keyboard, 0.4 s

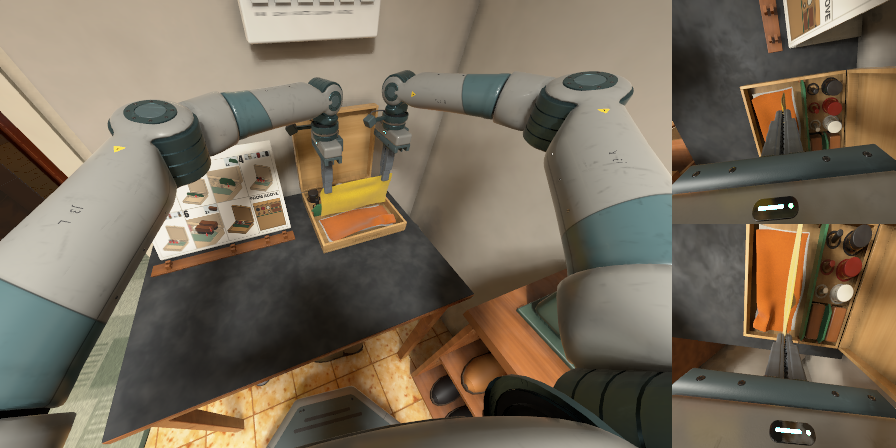R 161 429 634, 0 100 -1, -34 1 94, 3. L -27 428 568, 1 100 -1, -34 1 94, 3. Head -11 46. Camera 598, 0 72 69, 100 0 0

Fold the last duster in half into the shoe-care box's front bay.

R> a11 f16 w29 i1 x3 L> a10 f16 w29 i1 x3
